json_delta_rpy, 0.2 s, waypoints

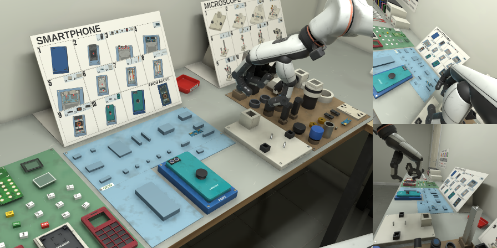R 485 190 186, 0 0 -100, 77 64 0, 29, tips 23 30 160, 24 97 157, 9 62 106, -14 57 94, -30 55 85. Base. Camera -299 764 740, 74 -36 -57, -36 -93 11

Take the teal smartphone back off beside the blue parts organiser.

{"arm": {"position": {"x": -9.3, "y": 19.5, "z": -11.6}, "rotation": {"roll": 0.6, "pitch": 0.2, "yaw": 7.5}, "grip": 0.18, "thumb": {"thumb_x": 0.8, "thumb_y": 3.5, "thumb_z": -4.9}, "index": {"index_x": -0.3, "index_y": -1.9, "index_z": -0.6}, "middle": {"middle_x": -0.2, "middle_y": -0.4, "middle_z": 0.2}, "ring": {"ring_x": 0.0, "ring_y": 0.1, "ring_z": -0.2}, "little": {"little_x": 0.2, "little_y": 0.0, "little_z": -0.1}}}
